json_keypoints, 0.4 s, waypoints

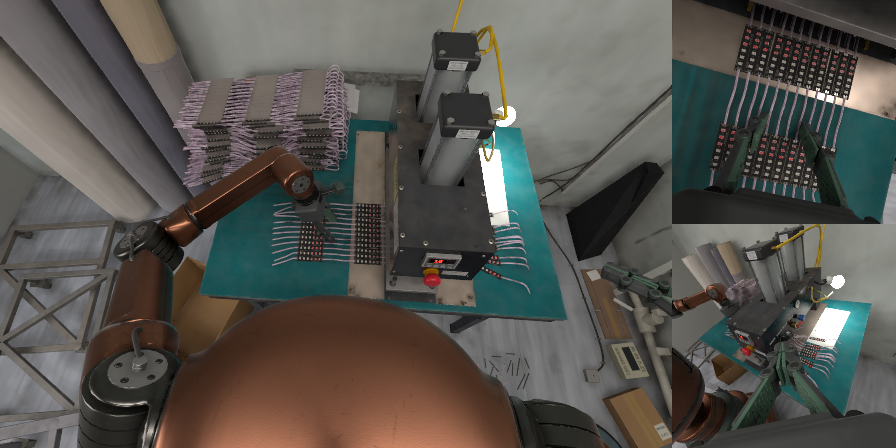R 305 -476 1137, 67 56 -50, 64 -77 0, 0. L 518 52 824, 0 -31 -95, -100 0 0, 57. Camera 85 4 1693, 46 3 -89, 7 -100 0
{"right": {"points": [225.7, -542.9, 1196.5, 299.0, -468.6, 1136.7, 311.9, -483.9, 1136.7]}, "left": {"points": [518.2, 88.4, 938.1, 479.9, 51.6, 823.8, 556.8, 51.6, 823.9]}}

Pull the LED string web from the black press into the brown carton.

{"right": {"points": [225.6, -543.1, 1196.3, 299.0, -468.8, 1136.4, 311.9, -484.2, 1136.4]}, "left": {"points": [518.4, 108.9, 932.0, 480.2, 72.0, 817.7, 557.0, 72.2, 817.8]}}
